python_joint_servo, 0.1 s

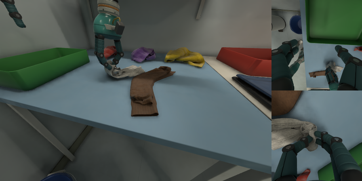R joints 106 47 -82 88 -81 73 132, 529 -48 57, -5 17 -98, -33 93 18, 3, tips 0 -19 145, 12 1 147, -12 2 146. L joints 104 60 -61 81 -88 101 10, 583 221 186, 1 0 -100, 82 -57 1, 100, tips 0 59 146, 12 -58 147, -12 -58 147. Torso joints 410. Base. Head -20 35. Camera 182 -30 175, 77 -28 -58, -34 -94 0
right.servo_j([1.851, 0.821, -1.431, 1.531, -1.413, 1.273, 2.310])
right.gripper.move(0.003)
right.move_thumb(0.000, -0.019, 0.145)
right.move_index(0.012, 0.001, 0.147)
right.move_middle(-0.012, 0.002, 0.146)
left.servo_j([1.817, 1.047, -1.058, 1.406, -1.542, 1.767, 0.172])
left.gripper.move(0.100)
left.move_thumb(0.000, 0.059, 0.146)
left.move_index(0.012, -0.058, 0.147)
left.move_middle(-0.012, -0.058, 0.147)
torso.move(0.410)
base.move(0.000, 0.000, 0.000)
head.move(-0.349, 0.619)

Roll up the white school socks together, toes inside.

right.servo_j([1.798, 0.875, -1.372, 1.509, -1.328, 1.246, 2.211])
right.gripper.move(0.000)
right.move_thumb(0.000, -0.014, 0.144)
right.move_index(0.012, -0.003, 0.144)
right.move_middle(-0.012, -0.002, 0.144)
